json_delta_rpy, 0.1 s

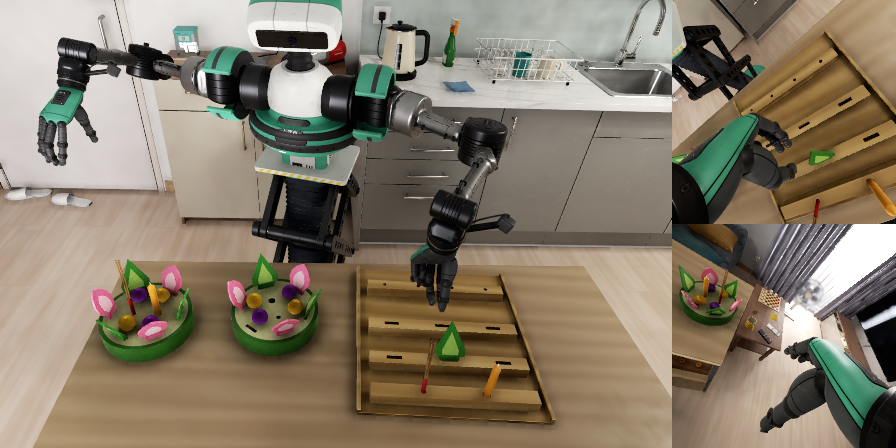R 392 -438 1092, 0 0 -100, 100 0 0, 96, tips 15 -12 123, 21 106 124, 4 106 125, -13 107 122, -28 104 102. L 511 442 967, 45 14 -88, 84 27 47, 24, tips 15 -28 124, 24 -66 125, 6 -66 126, -10 -40 66, -21 -39 60. Base. Camera 1191 392 1630, -78 -19 -60, -26 96 3

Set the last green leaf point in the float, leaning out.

{"left": {"position": {"x": -0.1, "y": 7.4, "z": -5.7}, "rotation": {"roll": 0.0, "pitch": 0.2, "yaw": -1.4}}}
